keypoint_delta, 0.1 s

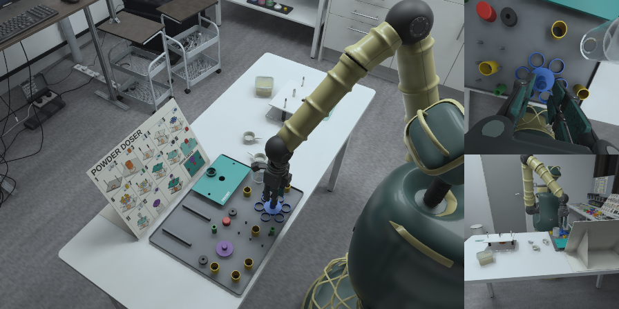R 133 1095 791, 0 100 0, 56 0 83, 32. Base. Camera 1185, -1 75 67, 100 1 0

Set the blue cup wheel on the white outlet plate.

R500508500 B500500500
